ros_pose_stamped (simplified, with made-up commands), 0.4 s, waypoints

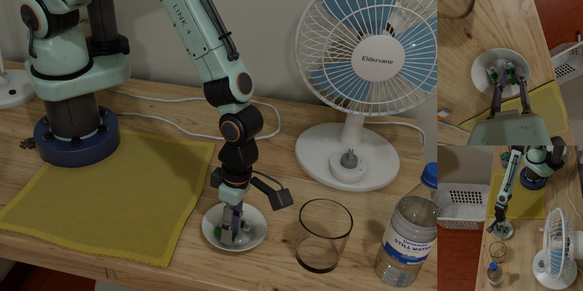R 385 135 31, 5 -7 -100, 50 -86 9, 18. Camera 776 -133 582, -67 41 -62, 51 86 2
pose: {position: {x: 0.3851, y: 0.1354, z: 0.0305}, orientation: {x: 0.965, y: 0.260, z: 0.013, w: 0.041}}
gripper: {position: 0.0183}

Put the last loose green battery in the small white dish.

pose: {position: {x: 0.3695, y: 0.1297, z: 0.0893}, orientation: {x: 0.965, y: 0.260, z: 0.013, w: 0.041}}
gripper: {position: 0.0583}
